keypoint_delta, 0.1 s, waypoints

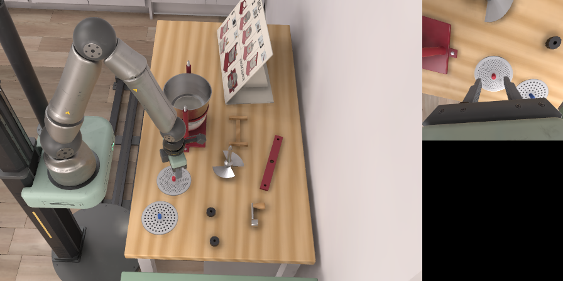R -84 1275 768, 0 100 1, 33 0 -94, 49. Base. Camera 1350, 2 82 57, 100 -3 0

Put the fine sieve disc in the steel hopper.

R494507495501500500501500499 B500501500
